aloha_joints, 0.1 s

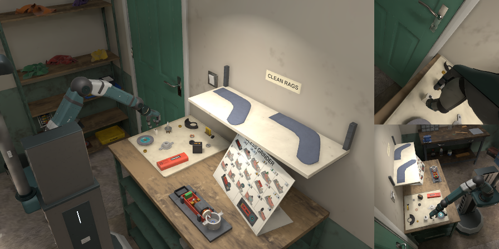R joints 84 33 98 13 7, 142 -619 74, 7 1 -100, 1 -100 -1, 17, tips 15 25 124, 15 69 125, 7 44 74. Torso joints 577. Base. Camera -1351 174 1139, 69 -48 -54, -59 -81 -2
[1.469, 0.576, 1.704, 0.219, 0.116, 0.17, 0.015, 0.025, 0.124, 0.015, 0.069, 0.125, 0.007, 0.044, 0.074, 0.577, 0.000, 0.000, 0.000]

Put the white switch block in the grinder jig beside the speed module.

[1.480, 0.588, 1.685, 0.221, 0.109, 0.17, 0.015, 0.025, 0.124, 0.015, 0.068, 0.125, 0.006, 0.043, 0.074, 0.577, 0.000, 0.000, 0.000]
